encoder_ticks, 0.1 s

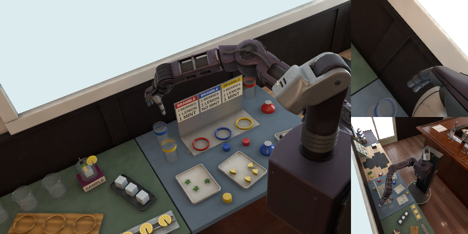R joints 108 10 -120 62 -94 55 -118, 666 -21 215, -1 -1 -100, 100 -5 -1, 71, tips 13 -3 105, 20 81 105, 5 81 105, -8 34 56, -17 33 50. Torso joints 552. Base. Camera -163 480 966, 63 -44 -64, -66 -74 -14
3279,2156,684,2758,979,2672,702,71,13,-3,105,20,81,105,5,81,105,-8,34,56,-17,33,50,552,0,0,2048

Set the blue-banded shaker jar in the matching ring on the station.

3194,2133,680,2645,969,2620,652,72,13,-3,105,20,81,105,5,82,105,-8,34,56,-18,33,50,552,0,0,2048
